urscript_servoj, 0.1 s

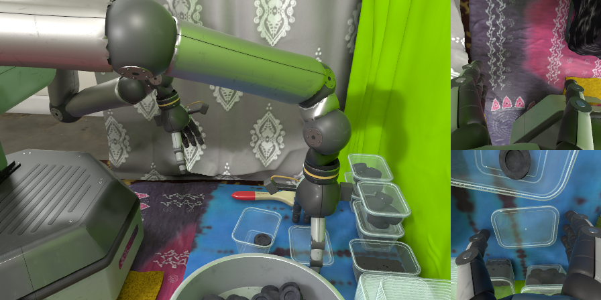R joints 91 -2 -129 39 -63 30 47, 681 -101 16, 0 0 -100, -1 100 0, 121, tips 0 -71 145, 23 69 147, 0 69 147, -23 69 147. L joints -17 15 -14 138 23 -103 88, 378 226 8, 27 0 -96, 0 -100 0, 126, tips 0 76 145, 23 -74 147, 0 -74 147, -23 -74 147. Torso joints 161. Camera 573 -658 509, -9 87 -48, 99 10 0
servoj([1.5830, -0.0283, -2.2516, 0.6849, -1.1044, 0.5204, 0.8244]) # right
rq_move(10) # right
set_thumb([0.000, -0.071, 0.145]) # right
set_index([0.023, 0.069, 0.147]) # right
set_middle([0.000, 0.069, 0.147]) # right
set_ring([-0.023, 0.069, 0.147]) # right
servoj([-0.2998, 0.2685, -0.2388, 2.4058, 0.3963, -1.7960, 1.5277]) # left
rq_move(0) # left
set_thumb([0.000, 0.076, 0.145]) # left
set_index([0.023, -0.074, 0.147]) # left
set_middle([0.000, -0.074, 0.147]) # left
set_ring([-0.023, -0.074, 0.147]) # left
set_torso([0.161])

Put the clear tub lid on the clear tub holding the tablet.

servoj([1.5818, -0.0329, -2.2556, 0.6790, -1.1054, 0.5224, 0.8244]) # right
rq_move(34) # right
set_thumb([0.000, -0.063, 0.145]) # right
set_index([0.023, 0.062, 0.147]) # right
set_middle([0.000, 0.061, 0.147]) # right
set_ring([-0.023, 0.062, 0.147]) # right
servoj([-0.2990, 0.2686, -0.2387, 2.4060, 0.3961, -1.7971, 1.5279]) # left
